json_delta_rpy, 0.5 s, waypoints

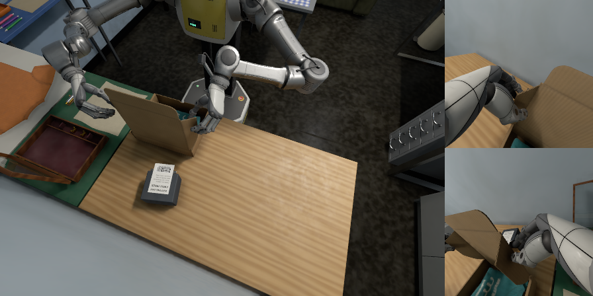R 720 -108 222, -14 81 -57, 99 17 0, 12, tips 16 35 135, 25 64 136, 6 64 136, -11 64 132. L 680 188 227, 54 -57 -62, -73 -69 0, 32, tips 15 -27 134, 25 -75 135, 7 -75 135, -12 -76 131. Base. Camera 996 400 812, -40 -13 -90, -34 94 1

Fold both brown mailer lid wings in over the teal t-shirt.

{"right": {"position": {"x": 0.1, "y": 0.0, "z": -0.1}, "grip": 0.10, "thumb": {"thumb_x": 0.1, "thumb_y": 2.4, "thumb_z": -1.2}, "index": {"index_x": 0.0, "index_y": 0.1, "index_z": 0.0}, "middle": {"middle_x": 0.0, "middle_y": -0.2, "middle_z": -0.4}, "ring": {"ring_x": 0.0, "ring_y": 0.1, "ring_z": 0.0}}, "left": {"position": {"x": -9.1, "y": 18.3, "z": -1.5}, "rotation": {"roll": -0.2, "pitch": -0.8, "yaw": -6.4}, "thumb": {"thumb_x": 0.4, "thumb_y": -0.4, "thumb_z": 0.1}, "index": {"index_x": 0.0, "index_y": 0.6, "index_z": 0.2}, "middle": {"middle_x": 0.0, "middle_y": 0.7, "middle_z": 0.0}, "ring": {"ring_x": 0.0, "ring_y": 0.6, "ring_z": 0.0}}, "base": {"forward": 0.1, "left": 0.2, "turn_left": 0.0}}
